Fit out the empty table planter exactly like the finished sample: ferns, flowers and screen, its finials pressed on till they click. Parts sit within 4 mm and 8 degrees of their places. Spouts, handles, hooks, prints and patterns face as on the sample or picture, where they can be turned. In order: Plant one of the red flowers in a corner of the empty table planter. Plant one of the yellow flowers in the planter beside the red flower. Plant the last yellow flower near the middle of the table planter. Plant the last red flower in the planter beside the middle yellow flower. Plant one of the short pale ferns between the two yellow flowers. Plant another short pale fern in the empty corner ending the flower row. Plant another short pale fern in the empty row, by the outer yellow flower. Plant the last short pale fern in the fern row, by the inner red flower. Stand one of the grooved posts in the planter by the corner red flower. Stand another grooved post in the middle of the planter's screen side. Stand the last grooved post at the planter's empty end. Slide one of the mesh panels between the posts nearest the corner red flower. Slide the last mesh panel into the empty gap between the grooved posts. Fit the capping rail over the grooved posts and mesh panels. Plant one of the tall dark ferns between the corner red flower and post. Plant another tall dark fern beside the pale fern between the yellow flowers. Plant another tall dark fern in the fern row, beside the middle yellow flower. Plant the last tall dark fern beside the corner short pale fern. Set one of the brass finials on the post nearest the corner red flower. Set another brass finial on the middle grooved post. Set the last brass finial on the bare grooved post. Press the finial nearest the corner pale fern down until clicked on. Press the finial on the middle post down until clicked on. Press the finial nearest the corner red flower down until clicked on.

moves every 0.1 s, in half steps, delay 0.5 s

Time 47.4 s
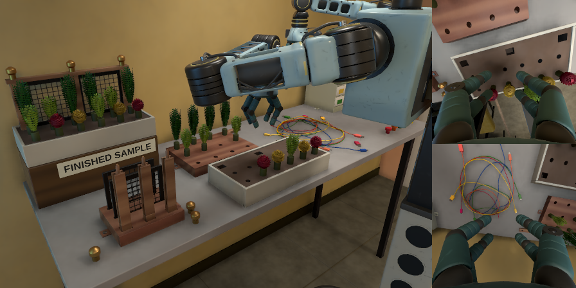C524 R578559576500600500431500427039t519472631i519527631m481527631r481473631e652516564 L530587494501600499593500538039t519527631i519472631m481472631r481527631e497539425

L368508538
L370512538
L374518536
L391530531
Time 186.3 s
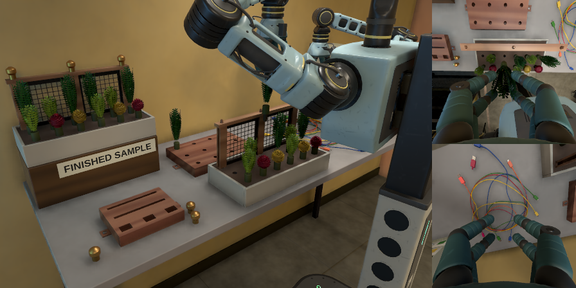C524 R598572577500600499407500462030t519477631i519523631m481523631r481476631e671540571 L538551488499600500580501560022t519519631i519481631m481482631r481519631e498510424

L500534496
L500522498i500504499m500504499r500496499
L500512498
hold
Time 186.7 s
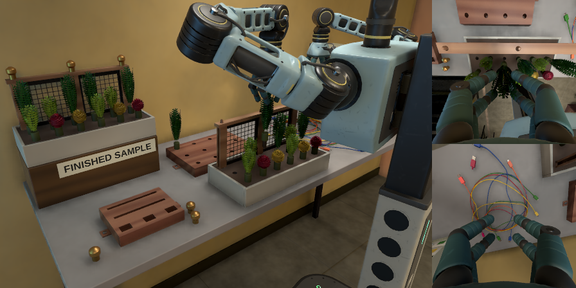C524 R599572577500600499407500462030t519477631i519523631m481523631r481476631e671540571 L538570488500600500580500560022t519519631i519481631m481482631r481519631e494517426

hold
hold
L502506500
L502512502
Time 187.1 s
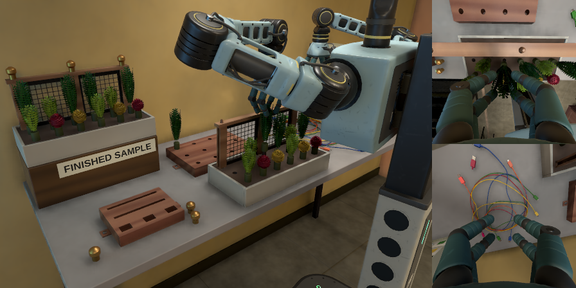C524 R599572576500600499407500462030t519477631i519523631m481523631r481476631e671540571 L538577487500600500580500560022t519519631i519481631m481481631r481519631e493519426

L502520502
L502526500
L502530498
L502532496
L500530498
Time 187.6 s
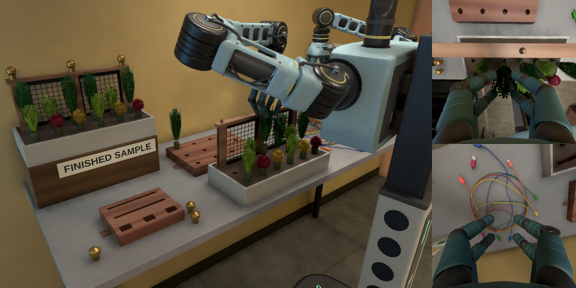C524 R599572576500600499407500462030t519477631i519523631m481523631r481476631e671540571 L538578488500600500580500560022t519519631i519480631m481481631r481519631e493519426

L500528498
L500518498
hold
hold
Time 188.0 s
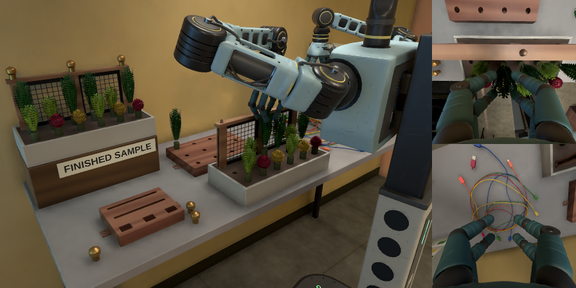C524 R599572577500600499407500462030t519477631i519523631m481523631r481476631e671540571 L539582488500600500580500560022t519519631i519480631m481481631r481519631e492521428

hold
Li500503499m500504499r500497499
Lt500499500i500501500m500501500r500499500
Lt500501500i500499500m500499500r500501500
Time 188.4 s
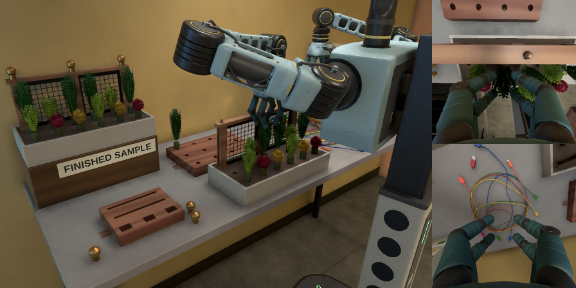C524 R599572577500600499407500462030t519477631i519523631m481523631r481476631e671540571 L539586488500600500580500560022t519519631i519480631m481481631r481519631e492523428

Lt500504500i500497500m500497500r500503500
Lt500505500i500495500m500495500r500505500
Lt500508500i500492500m500492500r500509500
Li500495500r500506500
Lt500503500m500496500r500503500
L500498498
L500484498
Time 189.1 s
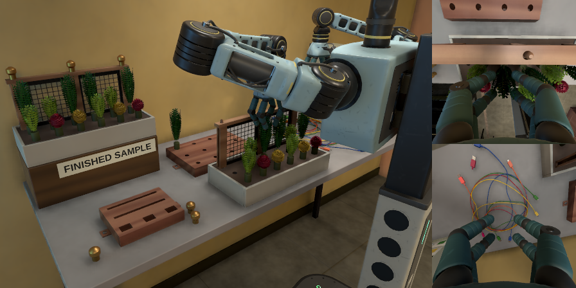C524 R599572577500600499407500462030t519477631i519523631m481523631r481476631e671540571 L539586488500600500580500560026t519521631i519479631m481479631r481521631e492523428

L500466498
L502450496e508476490
L498442498
L478440509
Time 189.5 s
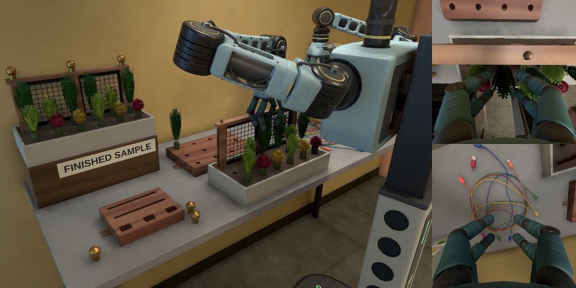C524 R599572577500600499407500462030t519477631i519523631m481523631r481476631e671540571 L539586488500600500580500560038t519528631i519473631m481473631r481527631e492523428

L453444520
L422460538
L396476551
L379492558e494514508
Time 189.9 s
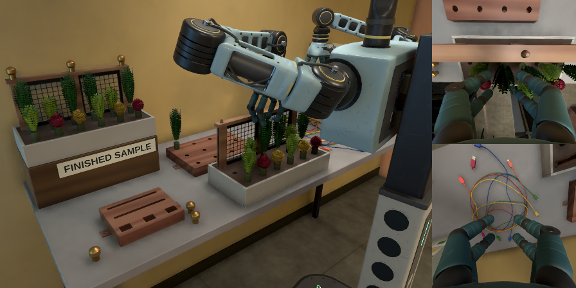C524 R599572577500600499407500462030t519477631i519523631m481523631r481476631e671540571 L539581488500600500580500560038t519527631i519473631m481473631r481527631e493520427

L373502560
L371508562
L371510562
L369510562
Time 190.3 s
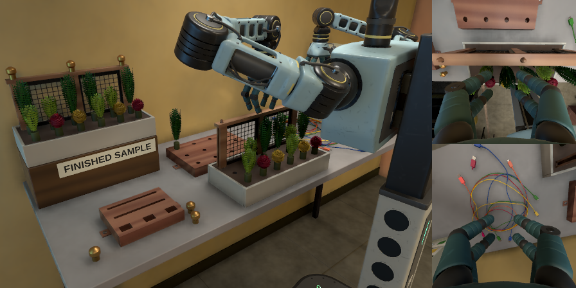C524 R599572576500600499407500462030t519477631i519523631m481523631r481476631e671540571 L530572492501600500580500560038t519527631i519473631m481473631r481527631e493520426

L369510562
L369510562e507510562
L371510562
L373516560
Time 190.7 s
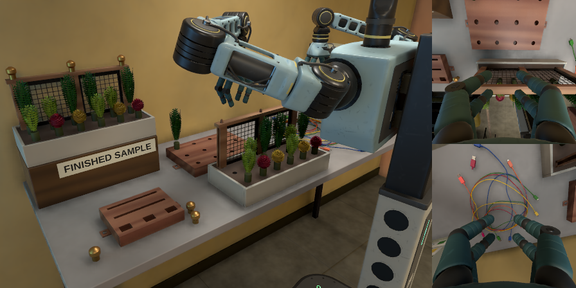C524 R599572576500600499407500462030t519477631i519523631m481523631r481476631e671540571 L510572503501600499580499560038t519527631i519473631m481473631r481527631e492523429

L377522558
L396538549
L424552536
L455564520
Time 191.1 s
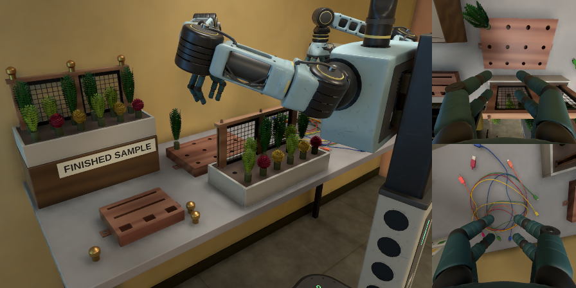C524 R598572576500600499407500462030t519477631i519523631m481523631r481476631e671540571 L488574514502600499580499560038t519527631i519473631m481473631r481527631e493525439

L478566509
L492558502
L500548498
L500534498
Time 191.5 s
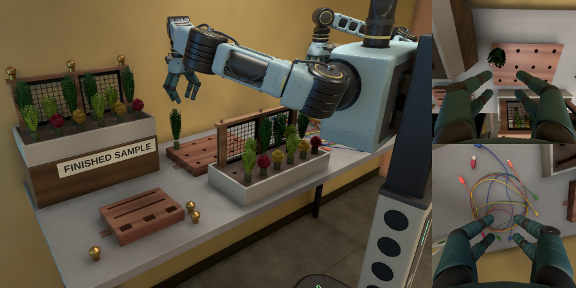C524 R598572577500600499407500462030t519477631i519523631m481523631r481476631e672540571 L469578523502600499580499560038t519527631i519473631m481473631r481527631e496530453

L502524498
hold
L502506496
hold
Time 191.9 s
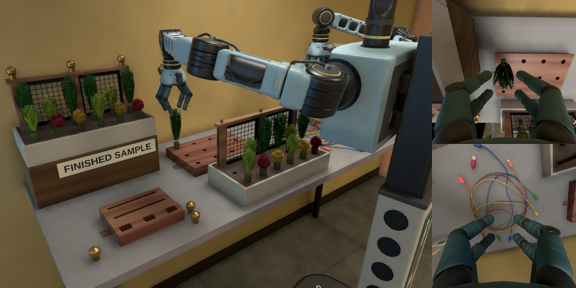C524 R599572576500600499407500462030t519477631i519523631m481523631r481476631e672540571 L465588525501600500580500560038t519527631i519473631m481473631r481527631e496534455

L500500496
hold
hold
L502498498t499494500i500505500m500506500r500496500
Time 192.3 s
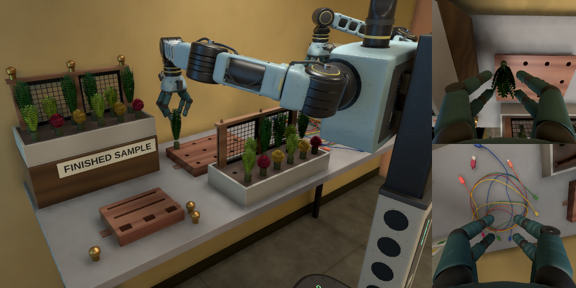C524 R599572577500600499407500462030t519477631i519523631m481523631r481476631e672540571 L465592525500600500580500560038t519527631i519473631m481473631r481527631e495535455

hold
Lt500494500i500505500m500506500r500496500
Lt500494500i500505500m500506500r500496500
Lt500494500i500505500m500506500r500496500
Lt500494500i500505500m500506500r500496500
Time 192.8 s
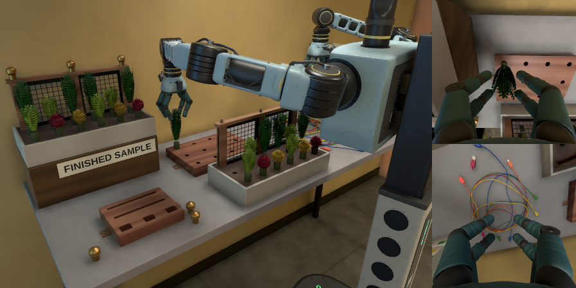C524 R599572577500600499407500462030t519477631i519523631m481523631r481476631e672540571 L465592525500600500580500560038t519527631i519473631m481473631r481527631e495536455

Lt500500499i500500499m500501499r500496500
L502496498i500500499m500500499r500496500
L500482498r500499500
L500464496t500493499i500507499m500508498r500497499
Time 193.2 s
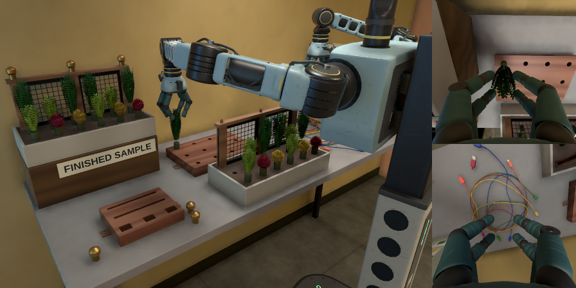C524 R599572577500600499407500462030t519477631i519523631m481523631r481476631e672540571 L465592525500600500580500560025t519520632i519478631m481479632r481522631e495536455

L502448496m500509498
L504436494t500494499i500507499r500497499
L515420487500502500500r500496499
L531406477500504500500
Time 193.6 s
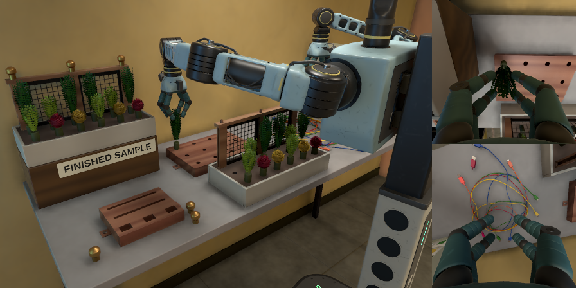C524 R599572577500600499407500462030t519477631i519523631m481523631r481476631e672540571 L465592525500600500580500560025t519520631i519479631m481479631r481519631e495535455

L552400460500506500500
L571402445500508500500e491446432
L585410432500510500500
L591416424500512498500m500508498r500495498
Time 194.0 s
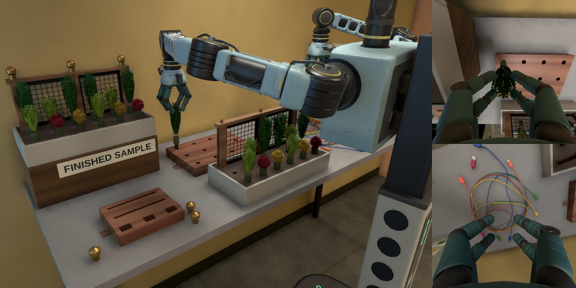C524 R599572577500600499407500462030t519477631i519523631m481523631r481476631e672540571 L465584525500600500580500560022t519518632i519480631m481481631r481519631e496531454

L592422416498512498500
L592424414498512498500
L588426410498512498500
L586426406498512498500
